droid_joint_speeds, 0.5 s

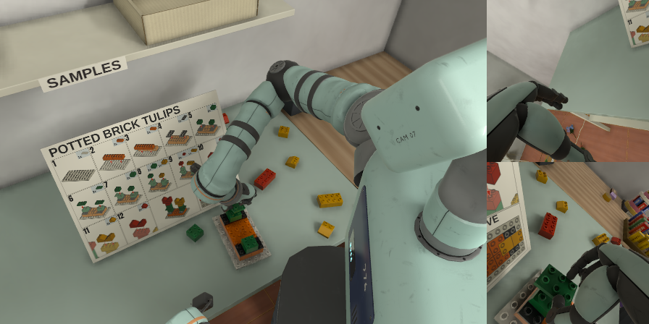R joints 47 63 -71 120 120 -132 -97, 294 -296 832, 14 -3 -99, -78 -61 -10, 17, tips 15 18 92, 15 57 92, 5 38 53. L joints 63 54 -62 139 82 -121 132, 386 123 986, 0 0 -100, -100 0 0, 81, tips 13 10 103, 18 -89 104, 3 -90 105. Torso joints 283. Base. Camera 226 253 1630, 7 -66 -75, -99 -16 4

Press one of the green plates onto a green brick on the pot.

[0.01, -0.04, 0.03, -0.11, 0.00, 0.04, 0.00, 0.98, 0.000, 0.000, 0.000, 0.000, 0.000, 0.000, 0.000, 0.000, 0.000, 0.00, 0.00, 0.00, 0.00, 0.00, 0.00, 0.00, 0.00, 0.000, 0.000, 0.000, 0.000, 0.000, 0.000, 0.000, 0.000, 0.000, 0.000, 0.000, 0.000, 0.000]
